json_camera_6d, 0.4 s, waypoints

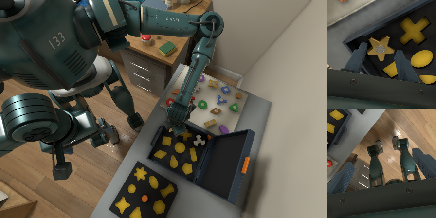R -211 90 433, -1 37 93, -88 43 -18, 110. L 48 88 712, -1 37 93, 40 85 -34, 53. Base. Camera 731, 1 -37 -93
{"right": {"position": [-0.211, 0.090, 0.433], "rotation": [0.470, 0.822, -0.320, -0.882, 0.433, -0.184], "gripper": 0.110}, "left": {"position": [0.048, 0.088, 0.712], "rotation": [0.919, -0.365, 0.151, 0.395, 0.855, -0.336], "gripper": 0.053}, "base": [0.000, 0.000, 0.000]}

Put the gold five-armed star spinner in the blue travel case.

{"right": {"position": [-0.211, 0.090, 0.433], "rotation": [0.470, 0.822, -0.321, -0.882, 0.433, -0.183], "gripper": 0.110}, "left": {"position": [0.081, 0.021, 0.708], "rotation": [0.919, -0.364, 0.151, 0.394, 0.855, -0.338], "gripper": 0.053}, "base": [0.000, 0.000, 0.000]}
